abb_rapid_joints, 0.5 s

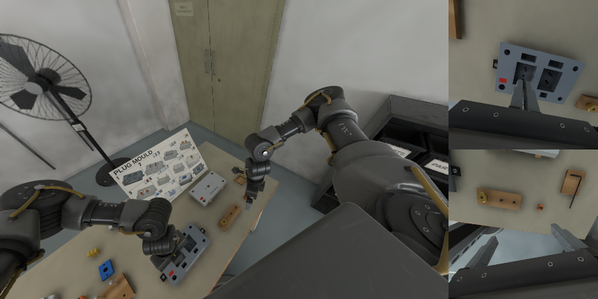R joints 91 44 -124 125 -61 -18 -60, 380 -300 147, 0 1 -100, 72 -69 0, 110. L joints 76 3 -119 115 -69 -24 45, 323 67 83, 0 0 -100, 41 -91 0, 4. Torso joints 871. Base. Camera 123 -38 771, 65 -33 -69, -45 -89 0
T_ROB_R: MoveAbsJ [91.4,44.2,-124.4,125.4,-60.8,-17.7,-60.1], vmax, fine, tool0;
T_ROB_R: g_MoveTo 110.0;
T_ROB_L: MoveAbsJ [76.4,3.3,-118.5,114.8,-68.7,-24.3,44.8], vmax, fine, tool0;
T_ROB_L: g_MoveTo 4.5;
Set_torso [870.6];
Set_base [0.0,0.0,0.0];

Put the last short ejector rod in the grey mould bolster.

T_ROB_L: MoveAbsJ [74.3,3.6,-119.4,112.3,-67.3,-25.9,42.0], vmax, fine, tool0;
T_ROB_L: g_MoveTo 0.5;
Set_base [0.1,0.0,0.0];
